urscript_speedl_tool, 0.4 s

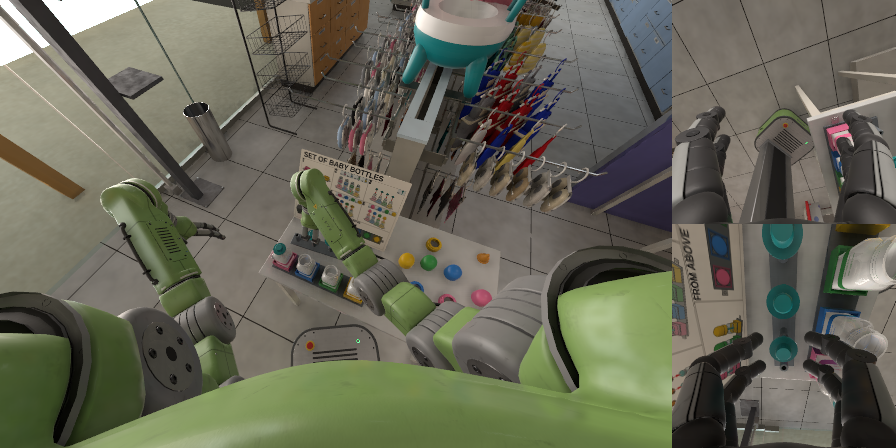R -70 708 379, 0 100 0, -31 0 -95, 45, tips 19 -31 147, 18 31 147, -18 31 146, -18 -31 147. L -424 634 277, 0 100 0, 69 0 72, 126, tips 18 74 147, 18 -74 147, -18 -74 147, -18 74 147. Base. Camera 850, 0 87 50, 100 0 0

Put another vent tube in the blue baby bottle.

speedl(in_tool([-0.002, 0.001, 0.030, 0.00, 0.00, 0.00]), a=5) # right
rq_move(190) # right
set_thumb([0.000, 0.020, 0.000]) # right
set_index([0.000, -0.021, 0.000]) # right
set_middle([0.000, -0.020, 0.000]) # right
set_ring([0.000, 0.021, 0.001]) # right
speedl(in_tool([0.000, 0.000, 0.000, 0.00, 0.00, 0.00]), a=5) # left
rq_move(0) # left
set_thumb([0.000, 0.000, 0.000]) # left
set_index([0.000, 0.000, 0.000]) # left
set_middle([0.000, 0.000, 0.000]) # left
set_ring([0.000, 0.000, 0.000]) # left
set_base([0.000, 0.000, 0.000])
